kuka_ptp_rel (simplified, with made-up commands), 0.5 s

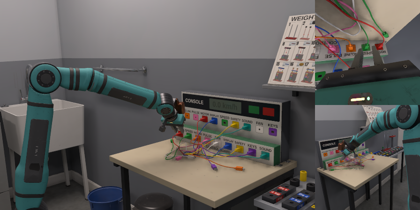R joints 0 6 106 40 39 -64, 812 96 92, 53 41 -74, -62 78 -1, 27. Camera 67 -1405 531, 38 91 -18, 92 -39 -4

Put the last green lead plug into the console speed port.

PTP_REL {A1 -3.33, A2 4.21, A3 -2.69, A4 1.89, A5 10.29, A6 -15.16}
